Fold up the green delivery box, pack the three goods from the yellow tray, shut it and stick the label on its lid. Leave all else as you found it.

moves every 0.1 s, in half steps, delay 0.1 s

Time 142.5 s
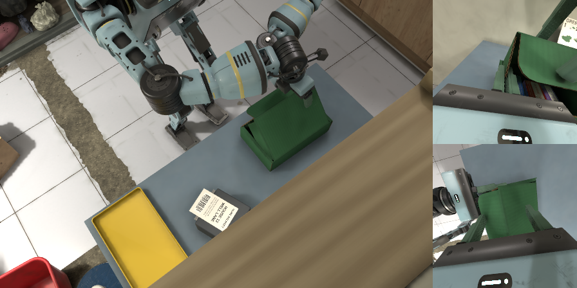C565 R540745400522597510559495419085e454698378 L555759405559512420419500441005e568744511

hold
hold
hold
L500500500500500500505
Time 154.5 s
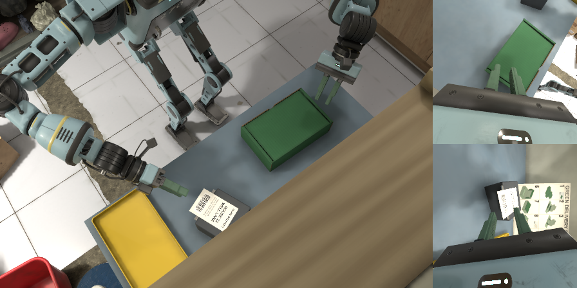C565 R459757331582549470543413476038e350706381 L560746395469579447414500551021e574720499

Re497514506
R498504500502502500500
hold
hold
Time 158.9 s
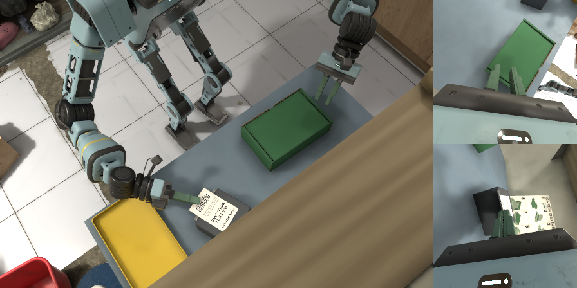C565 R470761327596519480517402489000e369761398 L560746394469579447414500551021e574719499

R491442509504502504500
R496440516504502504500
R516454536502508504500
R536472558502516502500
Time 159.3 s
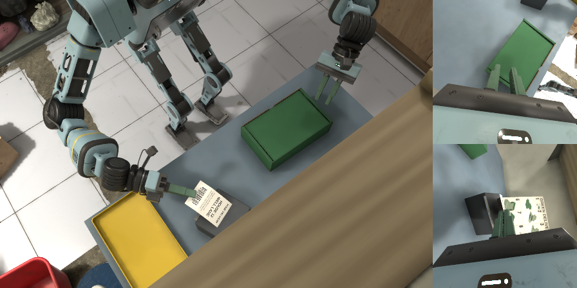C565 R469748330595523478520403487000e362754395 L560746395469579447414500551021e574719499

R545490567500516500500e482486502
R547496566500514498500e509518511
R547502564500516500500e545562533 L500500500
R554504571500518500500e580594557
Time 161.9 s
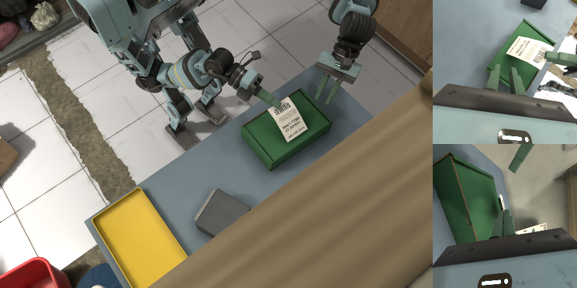C565 R528751395580523444514403480000e424782446 L560746395469579447414500551021e574719499

hold
R500512498
R500526498 L498500498
R500534498 L487506490
R500534498 L472510479
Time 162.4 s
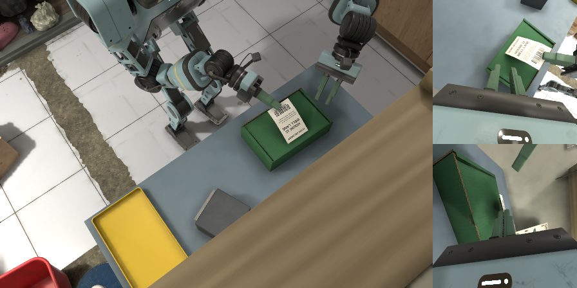C565 R528755394580523444514403480000e422782446 L559746394469579447414500551021e574719498

R502534498 L450520462
R502528498 L435526452
R500518500 L435532452
L446536460
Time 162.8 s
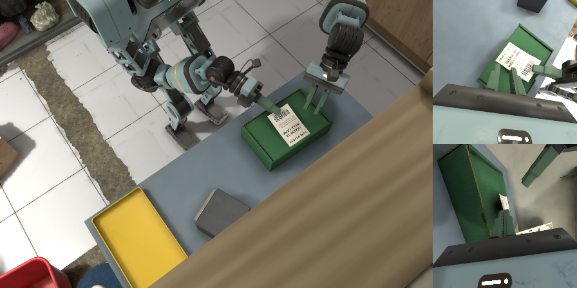C565 R528762394580523444514403480000e420783447 L548751386469579447414500551021e569722489

L461544473
L474546483e485516486
L483540488e491512493
L491530493
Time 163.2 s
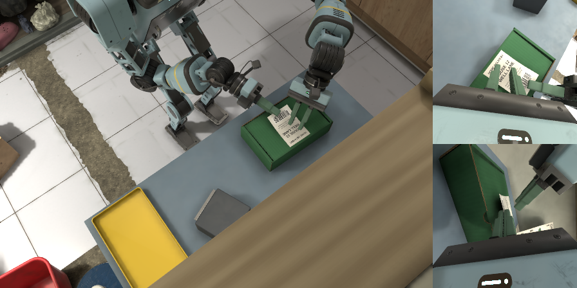C565 R528762394580523444514403480000e420783447 L540760380469579447414500551021e565726485

L496522498
L500516500
L500514502
hold
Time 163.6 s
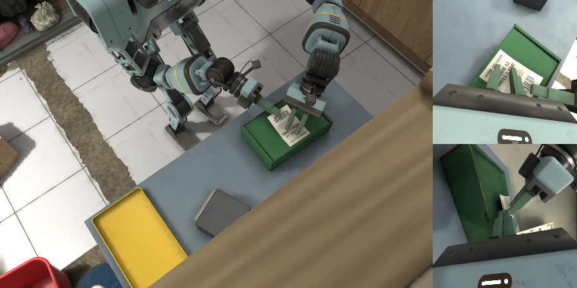C565 R528762394580524444514403479000e420783447 L539763379469578446414500551021e564727485

R500496500498500498500
hold
hold
R500500500500500500500
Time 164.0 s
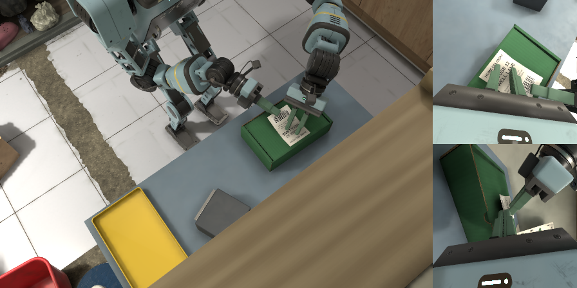C565 R528762394580523444514403480000e420783447 L539763379468578446414500551021e564727485

hold
hold
hold
R500498500498500500514
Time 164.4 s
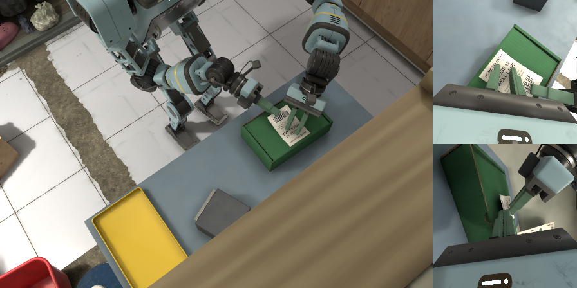C565 R528762394580524444514403479000e420783447 L539764379468578446414500551021e564728485

R500498500498500500506
R500500500500500500505
hold
R500502498500500500507
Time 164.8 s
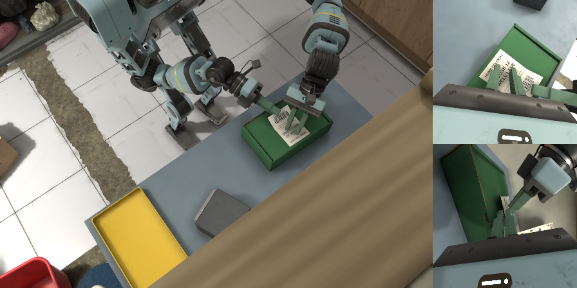C565 R528762394580524444514403479005e420783447 L539764380469578446414501551021e564728485

R498494502
R493488509
R482484518
R471484523502502500500
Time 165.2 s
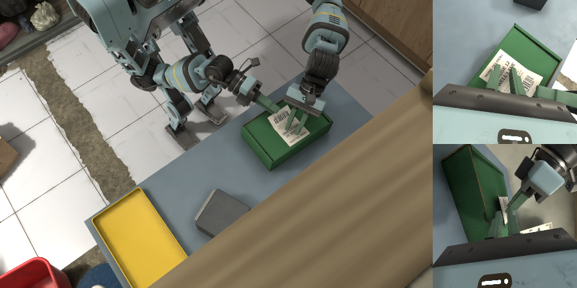C565 R526760396580523444514403480012e419783449 L539764380469578446414501551021e564728485

R452480501509502507500
R435474469521500514504
R427468437532506516500
R426464421543518515507
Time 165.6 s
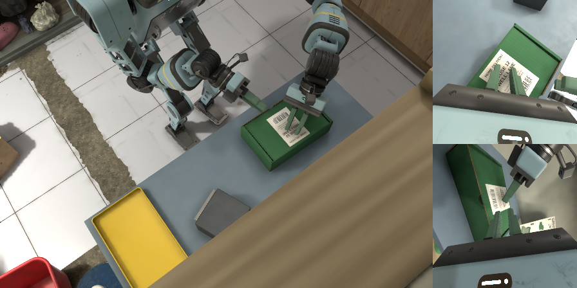C565 R513754391576537446521408466016e418783444 L539764380469578446414501551021e564728485

R429462414549526516500 L500496500
R434462410551530516505 L500482502
R436462410551532516500e609446426 L485474523
R441464417549532514500e596436418 L471480547
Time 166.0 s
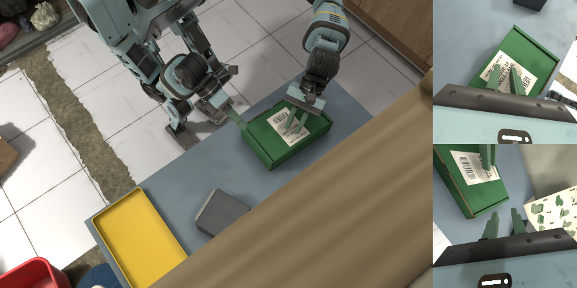C565 R498746372559564450519429432027e438776430 L538761381469579447414500551021e566726486

R460474447535522510500e543456418 L473492541
R484488480514510504500e482486428 L490498517
R495498493e451500434
Re445498435
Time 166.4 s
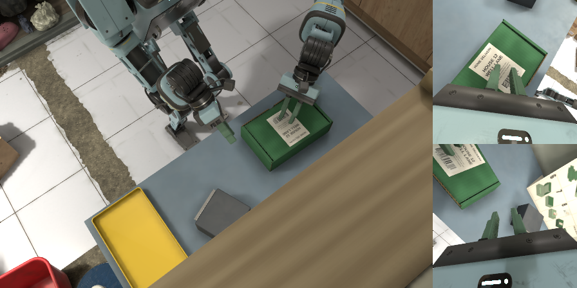C565 R493743365552573455514441420027e438771415 L535760387469579447414500551021e568727490

Re445492437
Re444488439
R500500498e447482438
R500498498500500500500e449476438
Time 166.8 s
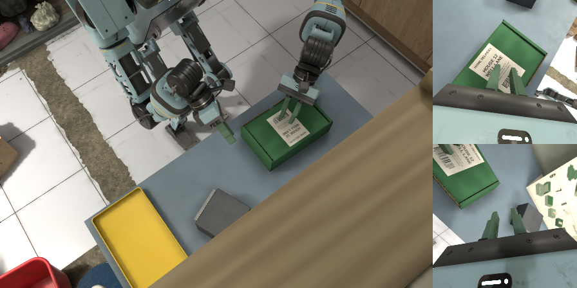C565 R493743365552573455514441420027e426768401 L535760387469579447414500551021e568727490

Re448470440
Re448466442
Re450462444
Re452458446
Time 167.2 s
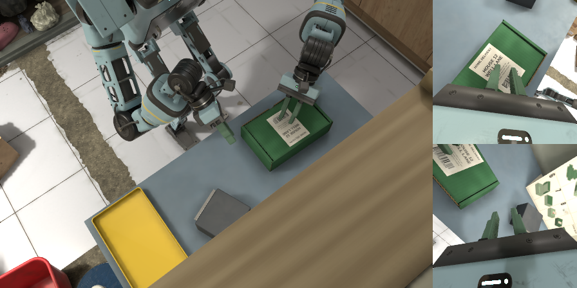C565 R493743365551573455514441420027e415761388 L535760387469579447414500551021e568727490

Re453452448
Re457448451
R502498500e459444453
Re463440458
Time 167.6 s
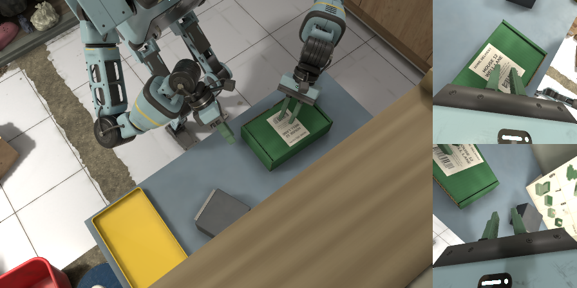C565 R493743365551573455514441420027e406750377 L535760387469579447414500551021e568727490

Re464438460
Re468438464
Re471438469
R500498498500500500503e475438473 L498498500
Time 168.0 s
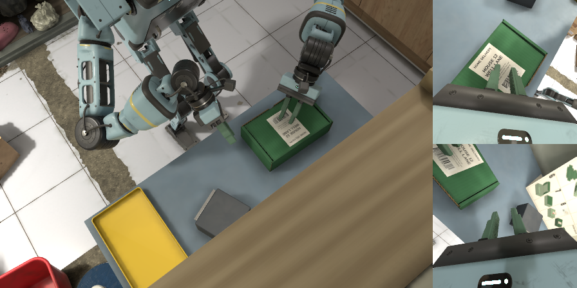C565 R493743365551573455514441420027e399736369 L535760387469579447414500551021e568727490

R491494487506504501500e476442477 L490506515
R481488476516508504500e479458486 L478514532
R482490480514508504500 L483520526
R493494491 L493520509
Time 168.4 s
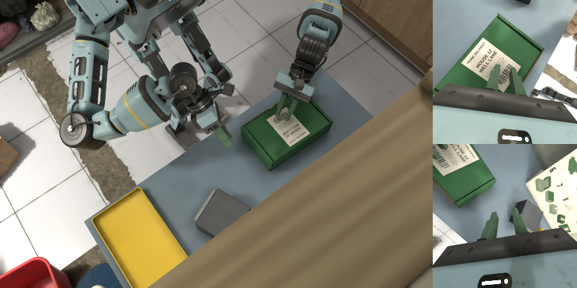C565 R490741361548577458510448415030e395727366 L531762391469579447414500551021e569729494

L500522502
L502518500
L500514500
hold
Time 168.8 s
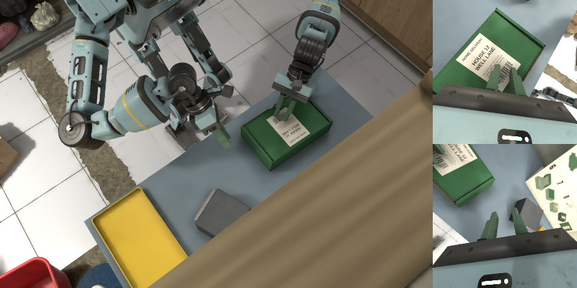C565 R490741361548577458510448415030e395727366 L531764391469578446414501551021e569730494

hold
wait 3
R502502496
hold
hold
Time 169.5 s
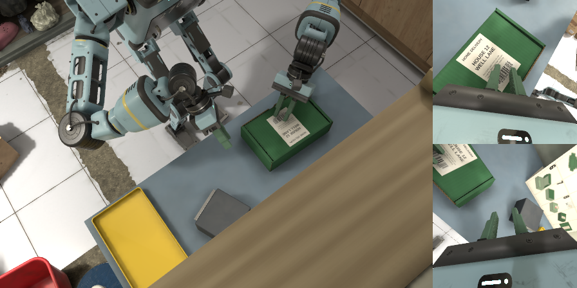C565 R490741361548577458510448415030e395727366 L531764391469578446414501551021e569730494

hold
L500494500
L502474502
L513450512
R500498502 L529440527
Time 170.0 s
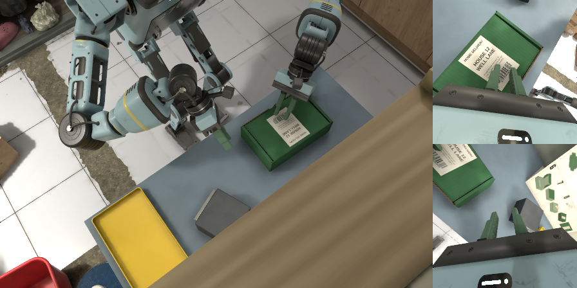C565 R490741361548577458510448415030e395727366 L532759392469579447414500551021e570728495

L549436546
L564436560e533462560
L571436566
L567440564
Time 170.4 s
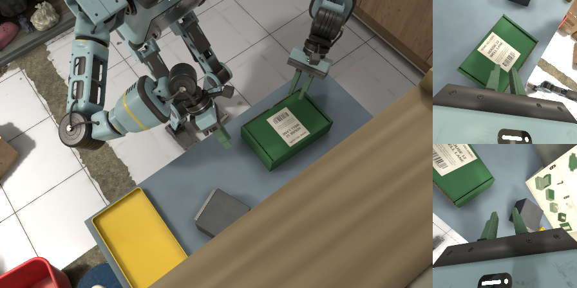C565 R491741361548577458510448415030e395727366 L545745404469579447414500551021e576720507

L553452548
L535470532
L516486516
hold
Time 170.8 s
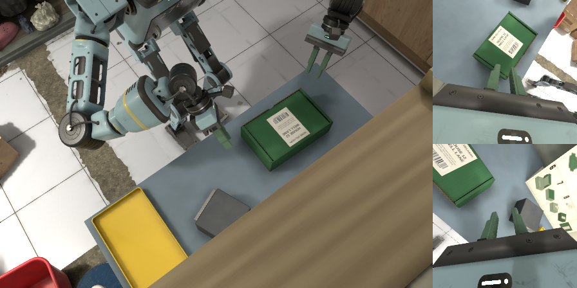C565 R490741361548577458510448415030e395727366 L553737412469579447414500551021e579717514

hold
hold
hold
hold
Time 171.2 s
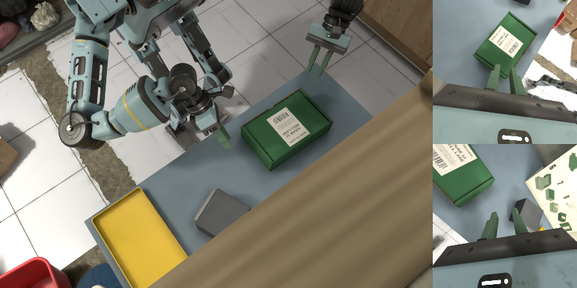C565 R490741361548577458510448415030e395727366 L553737412469579447414500551021e579717514

hold
hold
hold
hold
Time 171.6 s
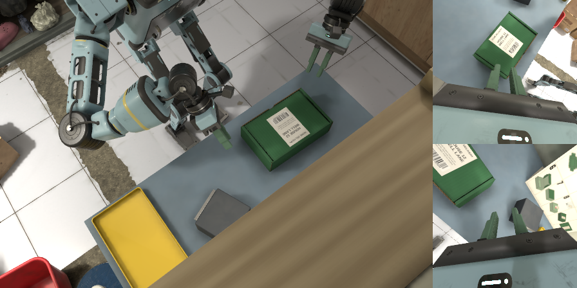C565 R490741361548577458510448415030e395727366 L553737412469579447414500551021e579717514

done
